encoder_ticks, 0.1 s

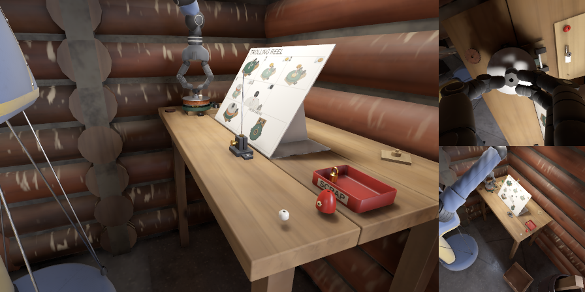R joints 118 -5 -125 93 -50 26 -147, 713 212 944, -1 2 -100, 91 -40 -2, 18, tips 0 -23 159, 15 18 160, -15 17 160. Torso joints 666. Base. Camera 404 -792 1083, 36 86 -36, 92 -38 0
3394,1990,630,3109,1482,2347,378,18,0,-23,159,15,18,160,-15,17,160,666,0,0,2048

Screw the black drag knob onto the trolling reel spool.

3389,1989,627,3109,1484,2341,378,4,0,-5,148,15,2,152,-15,3,153,666,0,0,2048
